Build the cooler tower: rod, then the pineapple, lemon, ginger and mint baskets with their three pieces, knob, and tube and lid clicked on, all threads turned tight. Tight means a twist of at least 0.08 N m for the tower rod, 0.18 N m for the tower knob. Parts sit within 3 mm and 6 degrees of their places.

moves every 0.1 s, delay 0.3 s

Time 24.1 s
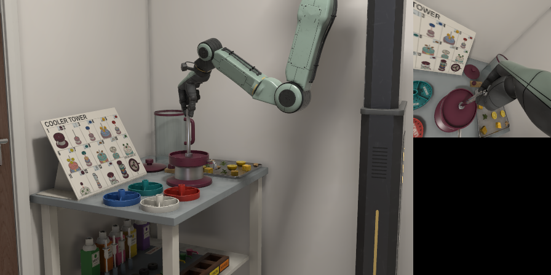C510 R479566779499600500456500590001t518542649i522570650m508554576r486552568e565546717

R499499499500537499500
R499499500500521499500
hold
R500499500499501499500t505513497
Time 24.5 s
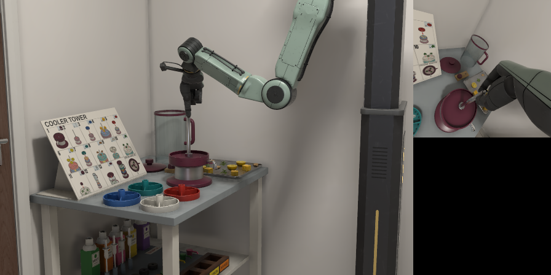C510 R479566779499600500514500599001t518542649i522570650m508554576r486552567e553542719

hold
hold
R500500500500498500500t503508498i501492498
R500500500500494500500t500502499i500498499
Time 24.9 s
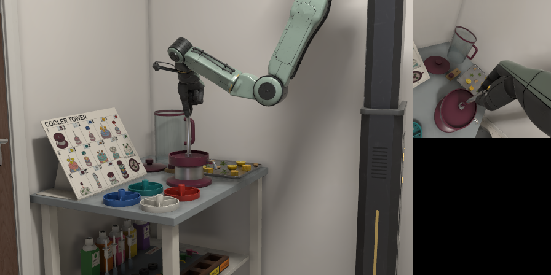C510 R479566779500600500532500595001t519542649i522570650m508554576r486552567e548540720

R500500500500480500500t500499500i500501500
R500500501500465500500
R500500500500460500500t500499500i500501500
R501500500500461501500
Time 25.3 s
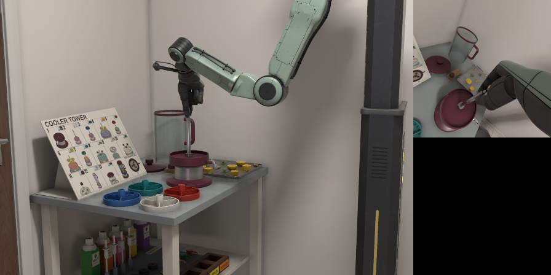C510 R479565779500600500529500596001t519542649i522570650m508554576r486552567e548541720

R500500500500462501500t500496500i500504500
R500500500500463501500
R500501500500464501500i500502500m500500501r500500501
R500501500500464500500m500501504r500498505
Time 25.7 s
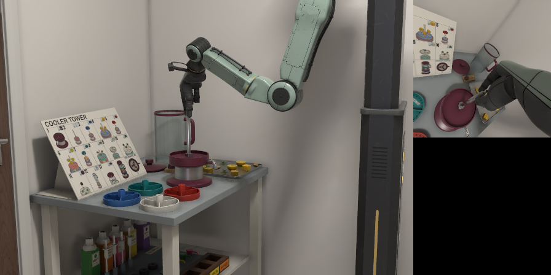C510 R479565779501600500472500596004t519540649i522572650m508554576r486552567e561545718

R500500500500464500500i499500500m500498508r500499506
R500500501499465501500m500498510r500499506
R500500501499465500500r500499506
R500500500499464500500t501501500m500500503r501498505
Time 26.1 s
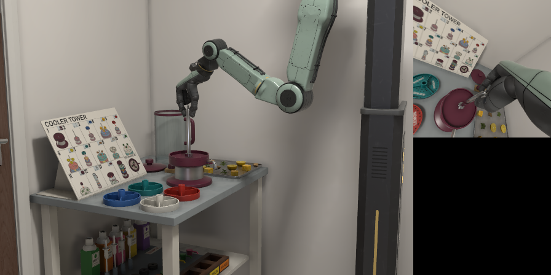C510 R478566779501600501425500566009t519537649i522575650m508555577r486551569e567546719

R499500500499463500500m500500503r501498504
R499500500499462500500r500499503
R500500500499460500500
R500500500499457500500r500500501
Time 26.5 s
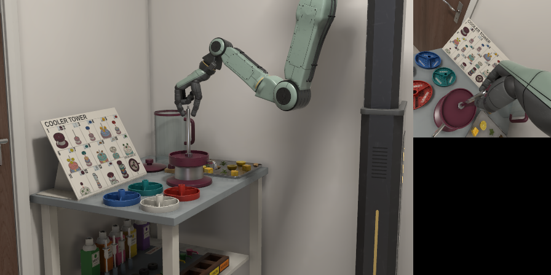C510 R478565779500600501401500517008t519537649i521575650m508552587r486549577e565545725

R500500500499466500500
R500500500499484499500
hold
R500499499500500500500
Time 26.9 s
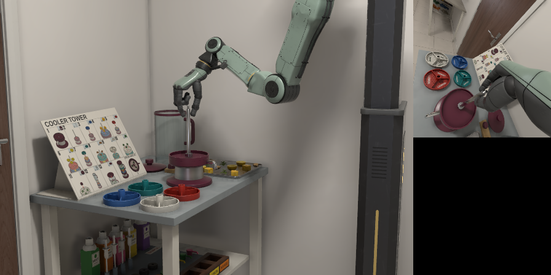C510 R478566779499600501410500456007t520537649i521575650m508552589r486548580e557539737

hold
R500500500500501500500t500505500i501496500
R500501501500502500500t500507499i501495500
R500501500500503500500i501495500
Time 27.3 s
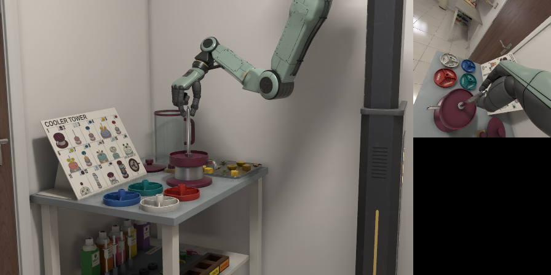C510 R478565779500600500417500444007t520537649i521575650m508552589r487548580e554537741

R500500499500504500500t499500499i500495500
R500499499500504500500t500503499i500498499
R500500499500503500500t501508498i501494498m500500499r500500498
R500500500500503500500t502513497i502491497m500500496r500500496
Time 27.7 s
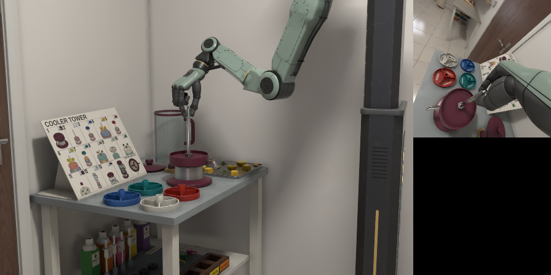C510 R478566779500600500416500446002t520541649i522571650m508552589r487548580e555538740

R500500500500503500500t502513496i502490496
R500500500500513500500i501489496m500500496r500500496
R500500499500529499500m500500496r500500497
R500499499500539500500i501490497m500500496r500500497
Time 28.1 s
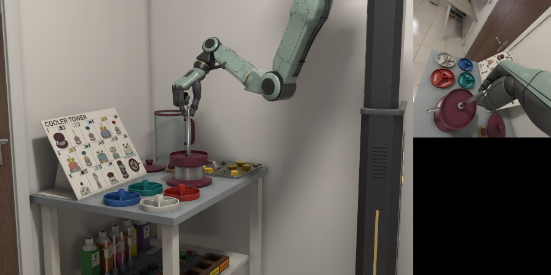C510 R478566779500600500413500451001t519541649i522570650m508552588r487548578e556539739

R500499500500540501500m500500496r500500497
R500499500501539500500
R500500500501538500500m500500496r500501497
R500500500501536500500
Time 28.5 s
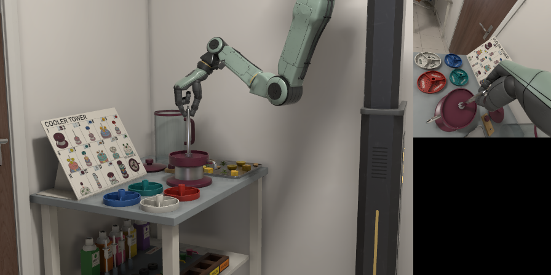C510 R478566779500600500401500487000t518542648i522570650m508553582r487548574e562542731

R500499499501535500500
R500499500501535500500t504512497m500501498r500501498
R500500500500536500500
R500500499500536500500
